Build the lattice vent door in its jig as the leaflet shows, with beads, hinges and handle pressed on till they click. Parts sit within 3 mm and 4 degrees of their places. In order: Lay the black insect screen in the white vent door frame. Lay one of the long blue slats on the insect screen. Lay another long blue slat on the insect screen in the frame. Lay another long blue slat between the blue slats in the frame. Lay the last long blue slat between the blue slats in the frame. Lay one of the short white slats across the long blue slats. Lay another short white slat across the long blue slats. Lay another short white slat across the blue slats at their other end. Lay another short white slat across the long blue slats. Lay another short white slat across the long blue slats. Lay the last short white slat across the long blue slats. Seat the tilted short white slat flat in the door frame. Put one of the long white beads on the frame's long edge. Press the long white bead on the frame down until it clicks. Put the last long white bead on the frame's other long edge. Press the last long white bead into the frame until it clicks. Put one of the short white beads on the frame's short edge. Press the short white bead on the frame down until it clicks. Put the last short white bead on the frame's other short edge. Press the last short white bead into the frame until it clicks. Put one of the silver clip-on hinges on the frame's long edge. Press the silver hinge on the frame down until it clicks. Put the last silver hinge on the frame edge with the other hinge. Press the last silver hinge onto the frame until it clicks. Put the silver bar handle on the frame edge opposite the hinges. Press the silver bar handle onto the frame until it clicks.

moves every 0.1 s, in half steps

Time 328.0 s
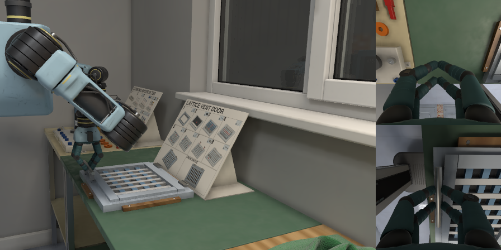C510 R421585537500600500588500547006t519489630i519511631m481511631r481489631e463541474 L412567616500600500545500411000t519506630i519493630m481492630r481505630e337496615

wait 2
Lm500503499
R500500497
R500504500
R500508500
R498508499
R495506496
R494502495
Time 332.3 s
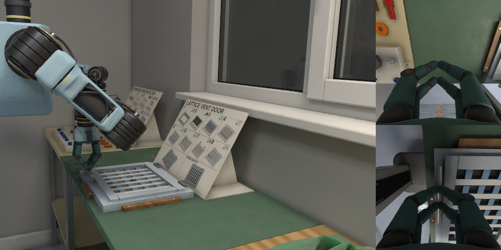C510 R420584537500600500588500547000t519496631i519506631m481505631r481495631e462541474 L411567616500600500545500411000t519506630i519493631m481491630r481505630e337496616

R500524497t500522486i500470479m500468478r500530479
Rt500518489i500475484m500473483r500524484
Rt500515492i500480489m500478488r500519489
Rt500511495i500486493m500484492r500513493
Rt500507498i500492497m500490496r500508497
R500522497t500508497i500491496m500489495r500509496
Ri500489495m500487494r500510495
R500512497t500510496i500488495m500486494r500512495
R500500497i500486493m500485493r500513494
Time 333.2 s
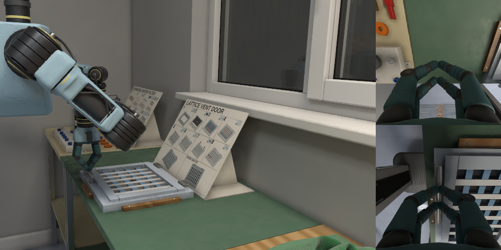C510 R420585537500600501588500547000t518495631i519506631m481505631r481494631e462541474 L411567616500600500545500411000t519506630i519493631m481491630r481505630e337496616

R500490497t500511495i500485493m500484492r500514493e506492505
R500484497m500483492r500515493e511484509
R506482489m500484492e520476504
R514486477i500484492m500484492e525478489
R534488453t500505496i500489494m500489494r500510494e536482460
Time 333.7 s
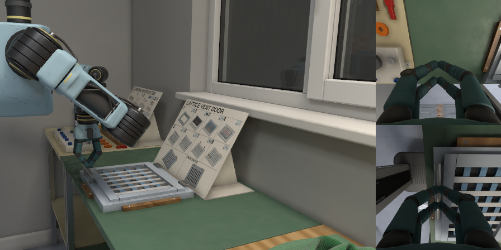C510 R421582536500600500588500547000t518496631i519507631m481505631r481494631e465538474 L412567616500600500545500411000t519506630i519493631m481491630r481505630e337497615

R559488426t500489500i500507499m500508499r500492499
R580484400t500474501i500526501m500527501r500474501
R594482383t500470501i500531501m500532501r500469501
R602480374498500499500t500476499i500526500m500526500
R605480371t500488499i500514499r500486499
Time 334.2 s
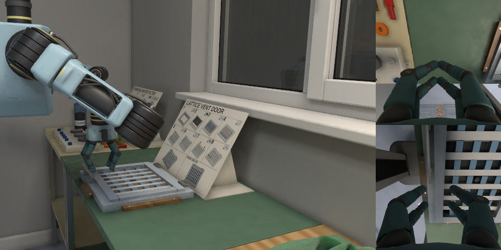C510 R439578515500600501588500547050t518466632i519532632m481532632r481468632e476533448 L412567616500600500545500411000t519506630i519493631m481491630r481505630e337497615

R606480370m500506499e507430332
R606480370e487418331
R606478370e467410337
R604478368e447408352
R604478368e433406371
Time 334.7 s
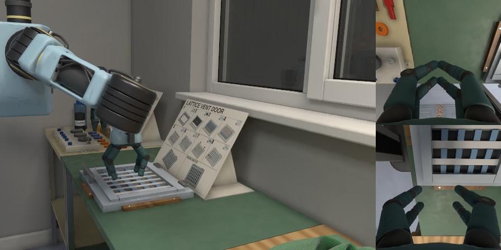C510 R461574489500600501588500547060t518462631i519538631m481538631r481462631e472514410 L412567616500600499545500411000t519506630i519493631m481491630r481505630e337497615

R606478370
R605480371
R603480373
R592482386
R578484403
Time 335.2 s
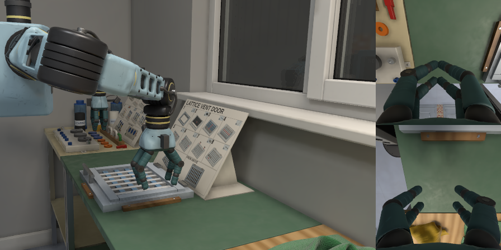C510 R487569458500600501588500547060t518462631i519538631m481538631r481462631e456497390 L412567616500600500545500411000t519506630i519493631m481491630r481505630e337496615

R556488430
R537492453
R520494473
hold
hold
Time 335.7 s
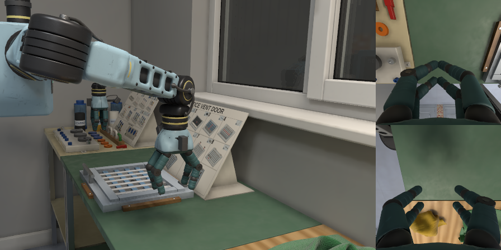C510 R496567447500600500588500547060t518462631i519538631m481538631r481462631e452493387 L412567616500600500545500411000t519506630i519493631m481491630r481505630e337496615

hold
hold
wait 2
R499502502
hold
hold
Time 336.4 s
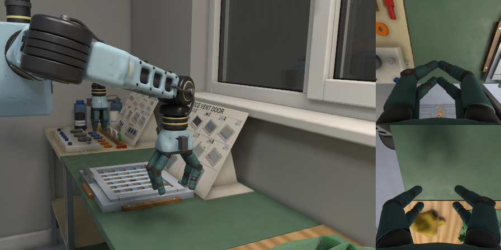C510 R496567447500600500588500547060t518462631i519538631m481538631r481462631e452494388 L412567616500600500545500411000t519506630i519493631m481491630r481505630e337496615

hold
hold
R498498499
hold
hold
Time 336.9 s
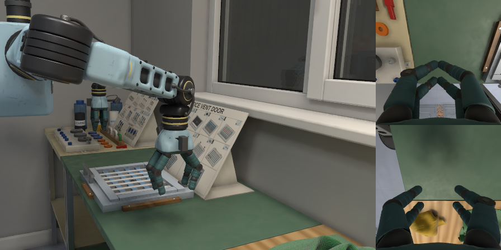C510 R496567447500600500588500547060t518462631i519538631m481538631r481462631e452494388 L412567616500600500545500411000t519506630i519493631m481491630r481505630e337496615

hold
hold
hold
hold
hold
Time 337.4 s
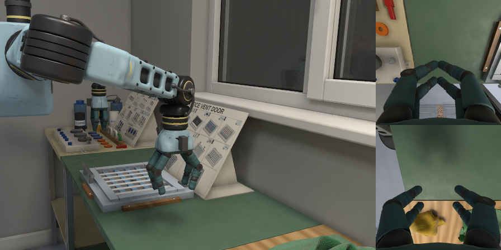C510 R496567447500600500588500547060t518462631i519538631m481538631r481462631e452494388 L412567616500600500545500411000t519506630i519493631m481491630r481505630e337496615

done
